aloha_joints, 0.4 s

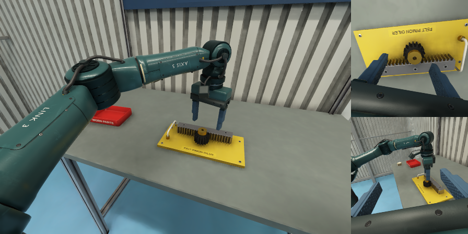R joints 37 39 22 120 -63 86 -22, 367 -228 295, 28 96 -7, 96 -27 10, 110. L joints 103 14 -91 65 -79 98 -148, 547 68 112, -1 0 -100, 33 94 0, 78. Torso joints 292. Base. Camera 114 29 383, 81 28 -52, 32 -95 0
[1.800, 0.250, -1.582, 1.132, -1.385, 1.713, -2.583, 0.71, 0.637, 0.673, 0.390, 2.087, -1.104, 1.508, -0.376, 1.00, 0.292, 0.000, 0.000, 0.000]

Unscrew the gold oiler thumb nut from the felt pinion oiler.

[1.739, 0.286, -1.609, 1.166, -1.425, 1.645, -2.535, 0.40, 0.637, 0.673, 0.390, 2.088, -1.104, 1.508, -0.375, 1.00, 0.292, 0.000, 0.000, 0.000]
